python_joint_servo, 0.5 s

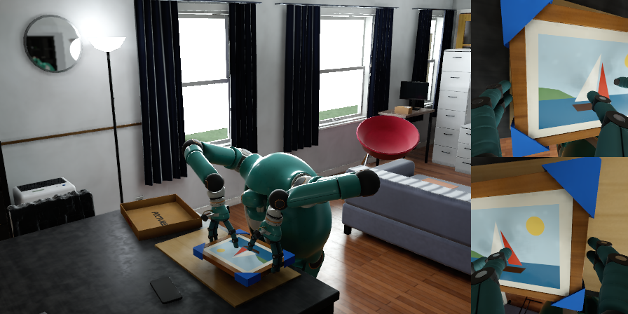R joints 128 23 -91 85 -62 65 -16, 397 160 999, -4 20 -98, 16 -97 -20, 120, tips 0 -70 146, 12 67 147, -12 68 147. L joints 73 118 -56 132 -67 64 -47, 346 345 998, 16 -19 -97, 13 -97 21, 120, tips 0 69 145, 12 -68 147, -12 -68 147. Torso joints 451. Base. Camera 1170 1491 1772, -51 -82 -27, -85 53 -2
right.servo_j([2.242, 0.395, -1.595, 1.487, -1.081, 1.134, -0.281])
right.gripper.move(0.120)
right.move_thumb(0.000, -0.070, 0.146)
right.move_index(0.012, 0.067, 0.147)
right.move_middle(-0.012, 0.068, 0.147)
left.servo_j([1.279, 2.066, -0.980, 2.309, -1.169, 1.120, -0.822])
left.gripper.move(0.120)
left.move_thumb(0.000, 0.069, 0.145)
left.move_index(0.012, -0.068, 0.147)
left.move_middle(-0.012, -0.068, 0.147)
torso.move(0.451)
base.move(0.000, 0.000, 0.000)

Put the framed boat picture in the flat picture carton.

right.servo_j([2.248, 0.349, -1.586, 1.438, -1.077, 1.143, -0.278])
right.gripper.move(0.112)
left.servo_j([1.286, 2.017, -0.945, 2.331, -1.198, 1.142, -0.737])
left.gripper.move(0.112)
left.move_thumb(0.000, 0.068, 0.146)
left.move_index(0.012, -0.067, 0.147)
